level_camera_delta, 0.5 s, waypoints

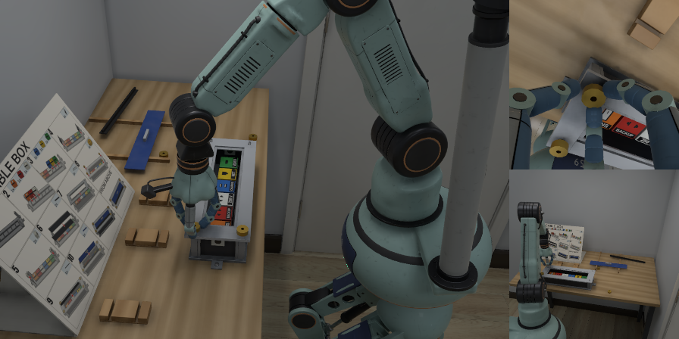R -83 727 782, 0 100 0, 7 0 100, 24, tips 0 -24 146, 16 9 147, -15 8 147. Base. Camera 1620, 3 59 80, 100 -6 0

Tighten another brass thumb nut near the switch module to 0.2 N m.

R500500500500500500518t500541470i455471450m545474447 B500500500
